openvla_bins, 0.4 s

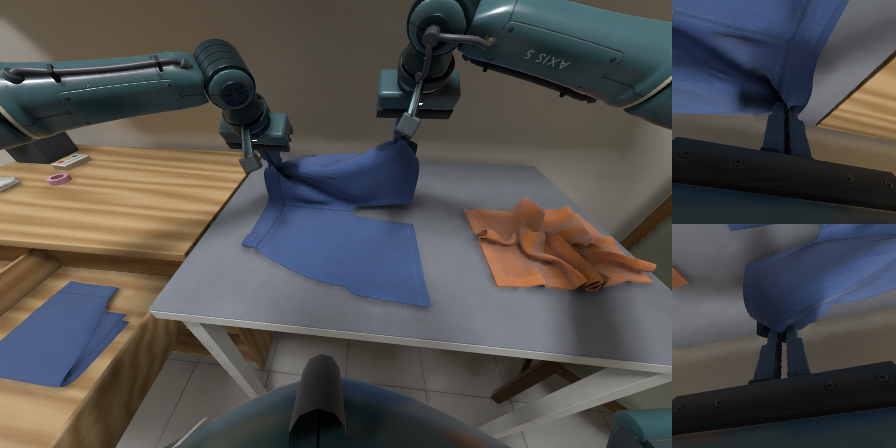R 124 -167 445, 6 26 96, -99 -6 8, 8. L -132 -136 506, 6 26 96, -99 -8 8, 3. Base. Head -3 41. Camera 537, 0 -75 -66

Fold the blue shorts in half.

128 128 128 128 128 128 11 128 128 128 128 128 128 2 128 128 128 128 128
